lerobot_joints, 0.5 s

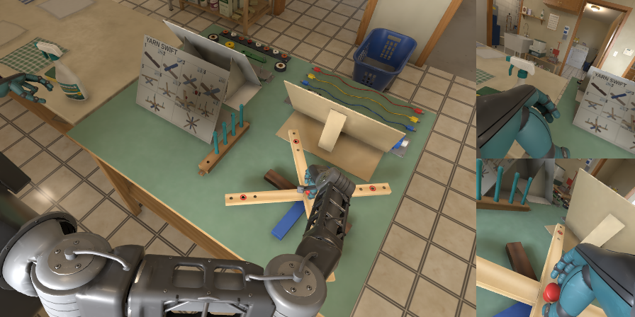R joints 70 68 -93 72 112 -35 -34, 590 -485 901, -3 2 -100, 92 40 -2, 43, tips 15 18 125, 23 76 125, 6 75 126, -10 40 66. L joints -28 30 45 120 77 -61 27, 416 462 1031, 38 -67 -64, -87 -49 0, 50, tips 15 -14 124, 24 -80 126, 7 -80 125, -10 -40 66. Torso joints 574. Base. Camera 61 -511 1751, 50 28 -82, 48 -87 0
{"right_j1.pos": 70.1, "right_j2.pos": 67.9, "right_j3.pos": -93.2, "right_j4.pos": 71.6, "right_j5.pos": 112.4, "right_j6.pos": -35.4, "right_j7.pos": -34.0, "right_grip.pos": 45, "right_thumb_x.pos": 14.9, "right_thumb_y.pos": 17.7, "right_thumb_z.pos": 124.7, "right_index_x.pos": 23.2, "right_index_y.pos": 75.6, "right_index_z.pos": 125.4, "right_middle_x.pos": 6.2, "right_middle_y.pos": 75.4, "right_middle_z.pos": 125.6, "right_ring_x.pos": -9.7, "right_ring_y.pos": 40.0, "right_ring_z.pos": 65.7, "left_j1.pos": -28.2, "left_j2.pos": 29.9, "left_j3.pos": 44.6, "left_j4.pos": 120.1, "left_j5.pos": 76.5, "left_j6.pos": -60.5, "left_j7.pos": 27.5, "left_grip.pos": 52, "left_thumb_x.pos": 14.9, "left_thumb_y.pos": -14.4, "left_thumb_z.pos": 124.3, "left_index_x.pos": 23.6, "left_index_y.pos": -79.6, "left_index_z.pos": 125.5, "left_middle_x.pos": 6.7, "left_middle_y.pos": -79.6, "left_middle_z.pos": 125.3, "left_ring_x.pos": -9.9, "left_ring_y.pos": -40.5, "left_ring_z.pos": 65.8, "t1.pos": 573.7, "forward.pos": 0.0, "left.pos": 0.0, "turn_left.pos": 0.0}

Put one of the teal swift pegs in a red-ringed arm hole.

{"right_j1.pos": 72.5, "right_j2.pos": 71.5, "right_j3.pos": -93.7, "right_j4.pos": 80.1, "right_j5.pos": 115.1, "right_j6.pos": -31.7, "right_j7.pos": -22.1, "right_grip.pos": 38, "right_thumb_x.pos": 14.9, "right_thumb_y.pos": 23.7, "right_thumb_z.pos": 124.7, "right_index_x.pos": 23.2, "right_index_y.pos": 70.6, "right_index_z.pos": 125.4, "right_middle_x.pos": 6.2, "right_middle_y.pos": 70.3, "right_middle_z.pos": 125.6, "right_ring_x.pos": -9.8, "right_ring_y.pos": 40.0, "right_ring_z.pos": 66.1, "left_j1.pos": -28.2, "left_j2.pos": 29.9, "left_j3.pos": 44.6, "left_j4.pos": 120.1, "left_j5.pos": 76.5, "left_j6.pos": -60.5, "left_j7.pos": 27.4, "left_grip.pos": 52, "left_thumb_x.pos": 15.0, "left_thumb_y.pos": -14.4, "left_thumb_z.pos": 124.3, "left_index_x.pos": 23.7, "left_index_y.pos": -79.9, "left_index_z.pos": 125.5, "left_middle_x.pos": 6.7, "left_middle_y.pos": -79.5, "left_middle_z.pos": 125.3, "left_ring_x.pos": -9.9, "left_ring_y.pos": -40.5, "left_ring_z.pos": 65.9, "t1.pos": 573.8, "forward.pos": 0.0, "left.pos": 0.0, "turn_left.pos": 0.0}
